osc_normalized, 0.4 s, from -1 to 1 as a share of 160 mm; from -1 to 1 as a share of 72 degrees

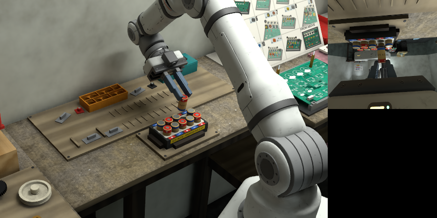R 430 -254 106, -81 34 -47, -37 -93 -4, 21. Camera -92 792 848, 40 -72 -56, -86 -51 5

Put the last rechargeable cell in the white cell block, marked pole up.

[-0.022, 0.025, -0.103, -0.002, 0.065, 0.007, 0.80]
